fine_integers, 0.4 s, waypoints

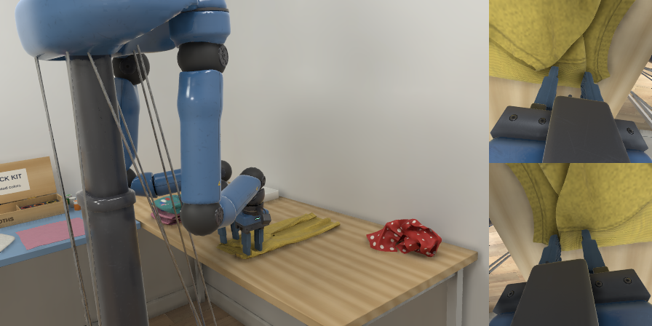R 288 -65 824, 0 10 -99, 100 0 0, 35. L 289 63 824, -1 -11 -99, -100 0 0, 38. Base. Camera -477 -1143 1368, 56 80 -20, 81 -59 -7
28801,-6531,82412,-21670,-21690,-1116,3517,28882,6267,82403,21614,-21683,1086,3794,0,0,0

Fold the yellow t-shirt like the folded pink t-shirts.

28806,-6534,82293,-21686,-21681,-1133,3817,28909,6267,82263,21615,-21681,1085,3795,6,2,2
